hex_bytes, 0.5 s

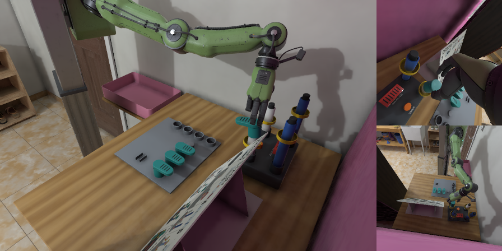R 217 413 588, 3 100 9, -41 10 -91, 52, tips 15 13 125, 23 80 125, 6 80 125, -10 40 66. Base. Camera 662, 0 61 79, 100 0 0

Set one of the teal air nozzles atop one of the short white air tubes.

8007FF78C80080B7FB76B800800800800800800800800800800800800800800800
